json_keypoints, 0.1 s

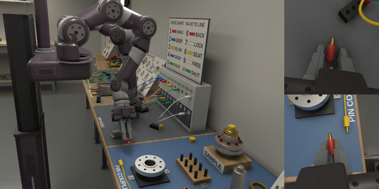R 249 -295 78, 3 -57 -82, -100 -6 1, 14. L 389 50 18, 28 50 -82, 87 -48 0, 29. Base. Camera 22 -1125 550, 31 90 -31, 95 -31 4
{"right": {"points": [246.1, -226.8, 176.6, 266.2, -294.2, 77.9, 232.7, -296.3, 78.3]}, "left": {"points": [355.3, -10.2, 115.9, 410.3, 38.4, 17.9, 367.2, 62.2, 17.9]}, "base": [0.0, 0.0, 0.000]}

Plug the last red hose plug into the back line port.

{"right": {"points": [246.6, -227.1, 176.4, 260.0, -294.9, 77.9, 239.7, -296.2, 78.1]}, "left": {"points": [355.3, -10.7, 115.2, 397.5, 45.0, 17.1, 379.8, 54.8, 17.1]}}
